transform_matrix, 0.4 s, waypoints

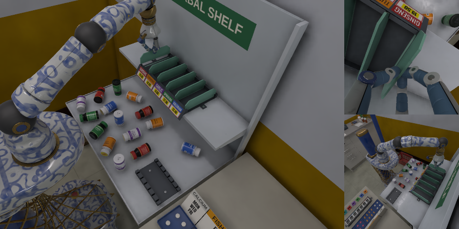R 678 175 1050, 12 0 -99, 1 100 0, 0, tips 0 -11 146, 6 4 145, -5 4 145. Base. Camera 142 -658 1728, 42 50 -76, 81 -59 5
matrix: -0.993 0.006 0.122 0.678 0.006 1.000 -0.002 0.175 -0.122 -0.001 -0.993 1.050; gripper: 0.000; thumb: 0.000 -0.011 0.146; index: 0.006 0.004 0.145; middle: -0.005 0.004 0.145
base: 0.000 0.000 0.000

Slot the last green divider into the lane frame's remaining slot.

matrix: -0.991 0.006 0.133 0.681 0.007 1.000 0.003 0.175 -0.133 0.004 -0.991 1.049; gripper: 0.005; thumb: 0.000 0.004 0.138; index: -0.011 -0.006 0.133; middle: 0.013 -0.007 0.132
